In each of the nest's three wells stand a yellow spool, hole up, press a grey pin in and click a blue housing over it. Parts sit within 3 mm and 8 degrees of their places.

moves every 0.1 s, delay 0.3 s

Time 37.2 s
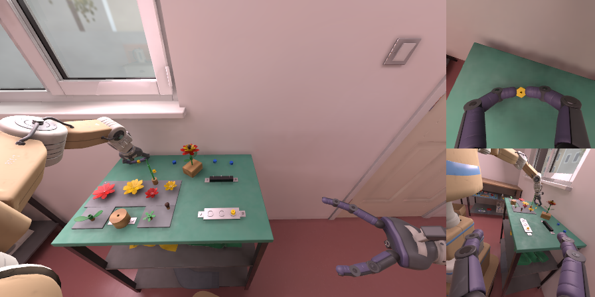C537 R566591291406522527523481595126t500426646i500574647e628580216 L389632397482588545593500538011t500515630i500487631e398545316

L527465486500506500500
L534473484500511501500
L541479481500513501500
L544484479500513500500
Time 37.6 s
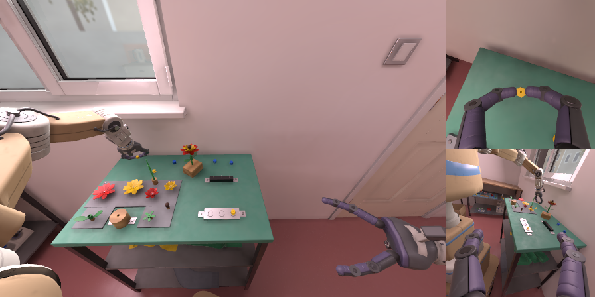C537 R566591291406522527523481595126t500426646i500574647e628580216 L393621395483588545593500537011t500515630i500487631e394539314

L547485479499513499500
L548485478499513500500
L547486478499513500500
L546488477499513500500
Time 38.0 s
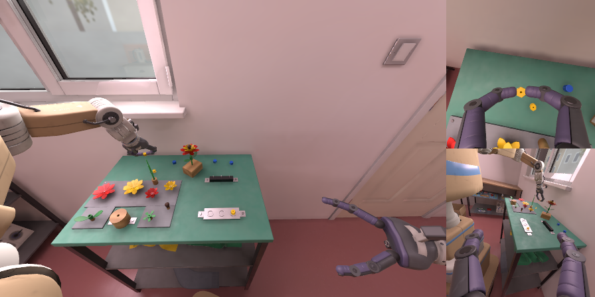C537 R566591291406522527523481595126t500426646i500574647e628580216 L410612388490587548598500520011t500515630i500487631e390534310

L547490475500513500500
L546492472500512499500e514490508
L543496470499511499500
L541499467499510500500
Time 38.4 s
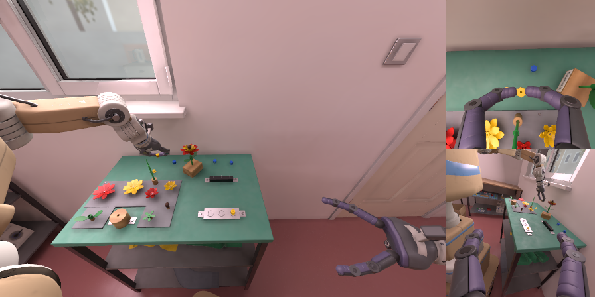C537 R566591291406522527523481595126t500426646i500574647e628580216 L430607379499587549600501501011t500515630i500487631e392531311

L540502465500509500500
L538504464500509500500
L538506462499511499500
L537507463499513499500
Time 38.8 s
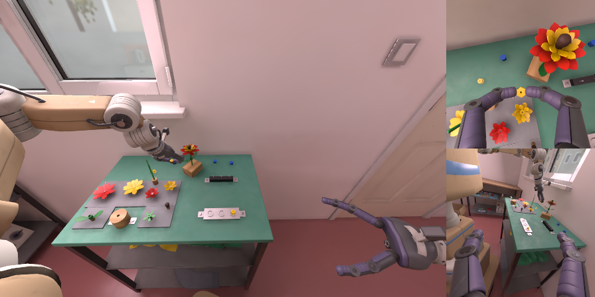C537 R566591291406522527523481595126t500426646i500574647e628580216 L450606366507587548599501484011t500515630i500487631e397528314

L537507463499513500500e530497512
L536508463499513500500e535497512
L536508462500513500500e537498511
L535508462500512499500e541500509
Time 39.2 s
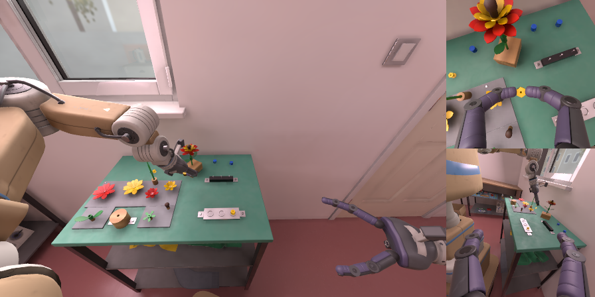C537 R566591291406522527523481595126t500426646i500574647e628580216 L466608351515587547595500469011t500515630i500487631e407527319

L534509464499513500500
L533510466499514500500
L528512472500511499500
L523516477500506499500
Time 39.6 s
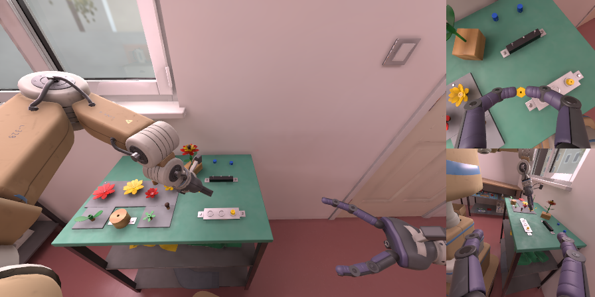C537 R566591291406521527523481595126t500426646i500574647e628580216 L482612335523587543588501452011t500515630i500487631e423526324

L514518487500502500500
L508519495500501500500
L503514500
L500509501
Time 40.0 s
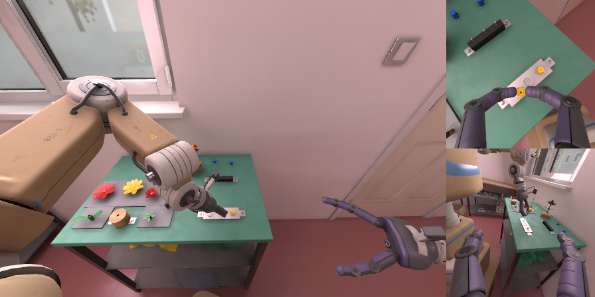C537 R566590291406522527523481595126t500426646i500574647e628580216 L495618323529587539579500439011t500515630i500487631e440529326

L499504500
hold
hold
hold
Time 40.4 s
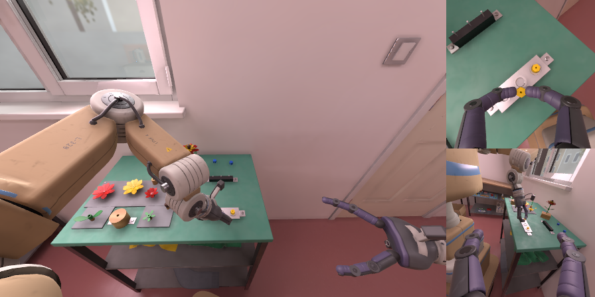C537 R566590291406522527523481595126t500426646i500574647e628580216 L497625322529588538579501438011t500515630i500487631e443535326

hold
hold
L498499499
hold
L498499499
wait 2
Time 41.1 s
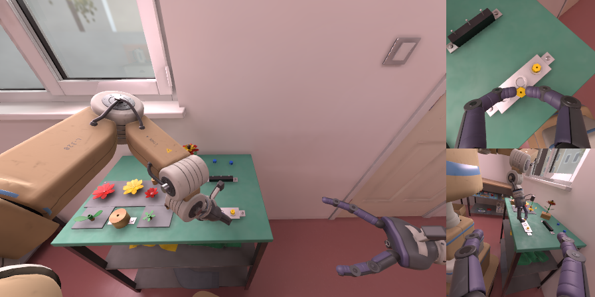C537 R566590291406521527523481595126t500426646i500574647e628580216 L497625322530587538579500438011t500515630i500487631e443536326

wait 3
L502502504
L505504508500500499500
L506506508
L504507506
L501507503
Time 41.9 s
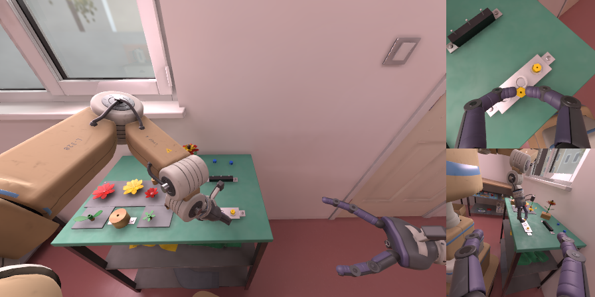C537 R566590291406521527523481595126t500426646i500574647e628580216 L498626323530587538579501438011t500515630i500487631e443537326

L499504500
L499502499
hold
hold
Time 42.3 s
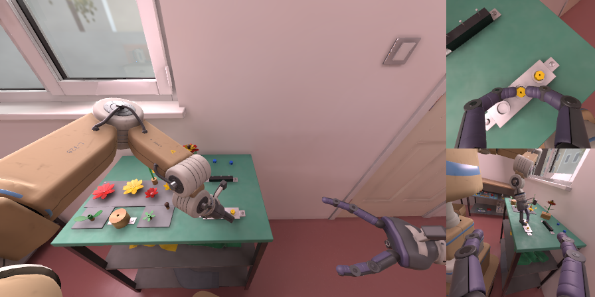C537 R566590291406521527523481595126t500426646i500574647e628580216 L500629326530587538579500438011t500515630i500487631e441540327

L499500499i500502499
L499499499t500499500i500501500
Lt500501500i500499500
Lt500504500i500497500
Lt500505500i500495500
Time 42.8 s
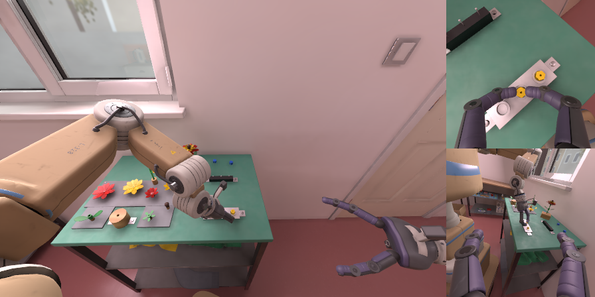C537 R566591291406521527523481595126t500426646i500574647e628580216 L500629326530587538579500438011t500515630i500487630e441541327

hold
Lt500503500i500496500
Lt500502500
Lt500502500
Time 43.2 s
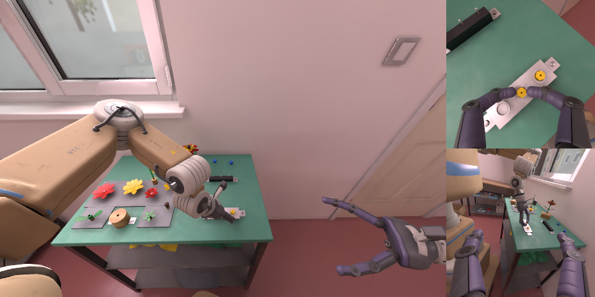C537 R566590291406521527523481595126t500426646i500574647e628580216 L500629326530587538579500438017t500518630i500484630e441541327

Lt500500501i500499500
L499497499i500499500
L498491498
L497483499i500499500
L493473505499498501500
L487467511497496502500e483469497
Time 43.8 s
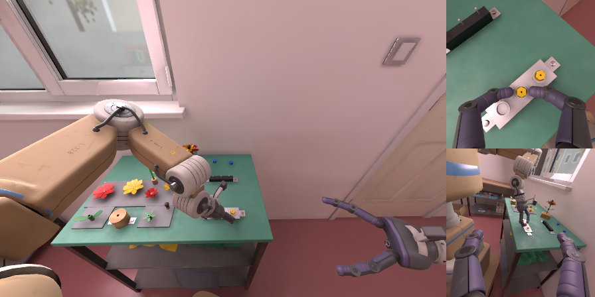C537 R566590291406521527523481595126t500426646i500574647e628580216 L500629326530587538579500438023t500521630i500481630e441540327

L479472520495492503500
L472480528494488504500
L467485532494487504500
L463485533495489503500
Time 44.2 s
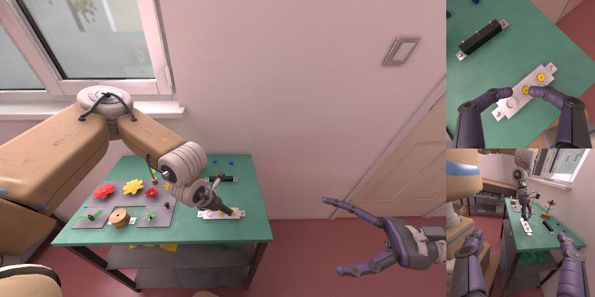C537 R566591291406521527523481595126t500426646i500574647e628580216 L497619328528588537580500441023t500520630i500480630e437531326

L460484531496491502500
L459484529497492502500
L459484528497492501500
L458484528497492501500e473495489
